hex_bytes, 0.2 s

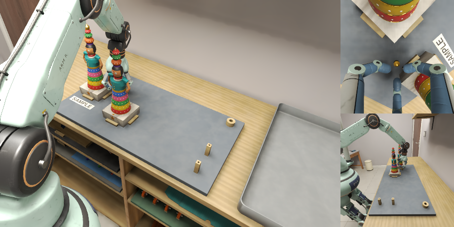R -191 621 844, -8 99 -8, -96 -6 27, 30, tips 0 -23 132, 20 11 133, -20 11 133. Base. Camera 678, 4 67 75, 100 -7 0

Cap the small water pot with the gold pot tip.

8008008007FE80E800CA7800800800800800800800800800800800800
